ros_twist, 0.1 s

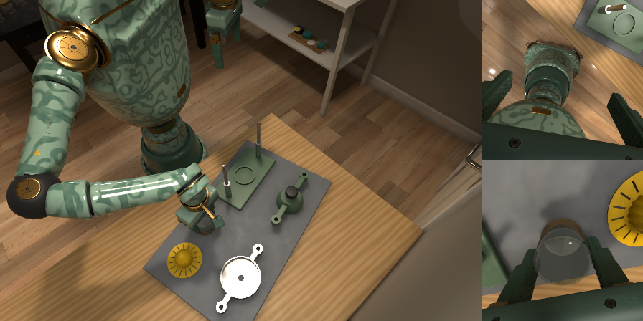R 390 -379 57, 0 0 -100, -24 -97 1, 55. L 348 -20 349, 0 0 -100, 0 -100 0, 110. Base. Camera 633 -632 826, -23 51 -83, 94 34 -5

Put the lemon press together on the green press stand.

right_twist: {linear: {x: 0.002, y: -0.002, z: 0.053}, angular: {x: 0.00, y: 0.00, z: 0.00}}
right_gripper: {position: 0.049}
left_twist: {linear: {x: 0.000, y: 0.000, z: 0.000}, angular: {x: 0.00, y: 0.00, z: 0.00}}
left_gripper: {position: 0.110}
cmd_vel: {linear: {x: 0.000, y: 0.000}, angular: {z: 0.00}}
